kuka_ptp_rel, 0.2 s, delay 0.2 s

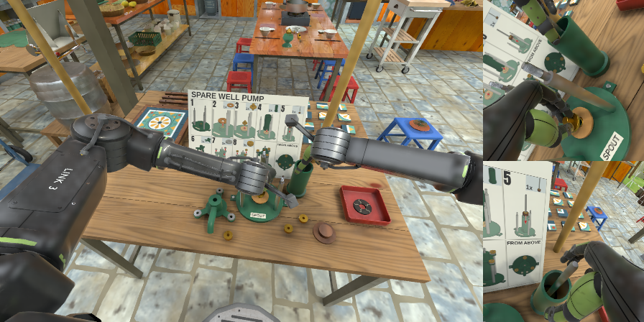R joints 83 37 -95 106 -138 82 -64, 547 -129 160, 15 22 -96, 82 -57 0, 76, tips 15 2 124, 24 92 126, 6 92 125, -10 40 66, -21 39 60. L joints 82 19 -109 103 36 -67 76, 483 1 79, 8 15 -99, -92 40 -1, 5, tips 15 -37 124, 24 -57 125, 6 -58 126, -10 -43 56, -22 -42 51. Torso joints 441. Base. Camera 103 10 629, 67 9 -74, 14 -99 0

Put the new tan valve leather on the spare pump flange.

R: GRIP(76.2)
L: PTP_REL {A1 -0.48, A2 -0.21, A3 -0.12, A4 -0.76, A5 -0.38, A6 0.45, A7 -0.09}
L: GRIP(0.0)
